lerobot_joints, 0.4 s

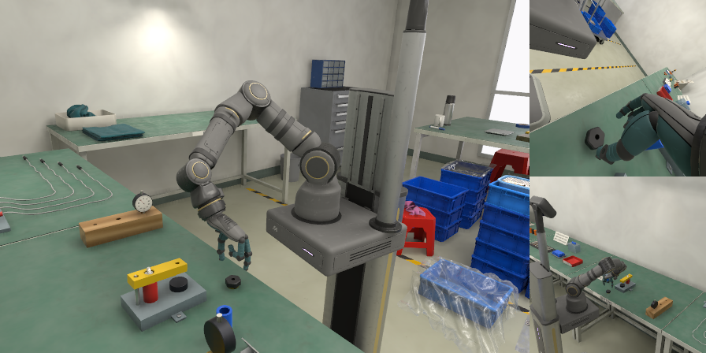R joints 50 48 65 109 -8 58 -101, 393 105 868, 1 0 -100, -42 91 0, 37, tips 13 5 105, 13 73 106, 6 37 62. Torso joints 510. Base. Camera 744 762 1324, -52 -79 -32, -84 54 3
{"j1.pos": 50.5, "j2.pos": 47.8, "j3.pos": 65.3, "j4.pos": 109.1, "j5.pos": -7.9, "j6.pos": 57.9, "j7.pos": -100.5, "grip.pos": 46, "thumb_x.pos": 12.6, "thumb_y.pos": 5.5, "thumb_z.pos": 104.5, "index_x.pos": 12.6, "index_y.pos": 73.5, "index_z.pos": 105.5, "middle_x.pos": 5.6, "middle_y.pos": 36.5, "middle_z.pos": 61.9, "t1.pos": 510.4, "forward.pos": 0.0, "left.pos": 0.0, "turn_left.pos": 0.0}

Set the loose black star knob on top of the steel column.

{"j1.pos": 48.5, "j2.pos": 50.3, "j3.pos": 62.2, "j4.pos": 109.1, "j5.pos": -9.4, "j6.pos": 55.4, "j7.pos": -100.3, "grip.pos": 38, "thumb_x.pos": 12.6, "thumb_y.pos": 10.5, "thumb_z.pos": 104.5, "index_x.pos": 12.6, "index_y.pos": 69.5, "index_z.pos": 105.5, "middle_x.pos": 5.7, "middle_y.pos": 36.5, "middle_z.pos": 61.3, "t1.pos": 510.3, "forward.pos": -0.1, "left.pos": -0.1, "turn_left.pos": 0.0}
